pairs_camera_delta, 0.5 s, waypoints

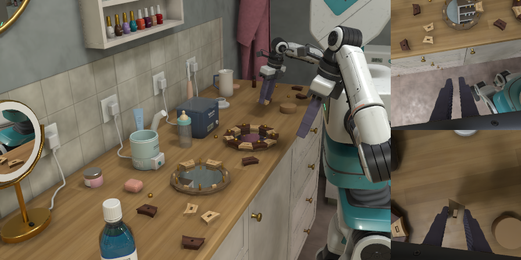R 316 -136 1880, -17 86 47, 73 -21 65, 33. L 287 3 1095, -24 82 52, 48 -36 80, 14. Base. Camera 715, -5 -92 -39

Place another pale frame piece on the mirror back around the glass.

R: position x=-54 y=+28 z=-157 rotation rx=-0.6 ry=-31.3 rz=-6.2 grip=-8 | L: position x=+0 y=+0 z=+0 | base forward=+0 left=+0 turn_left=+0.0
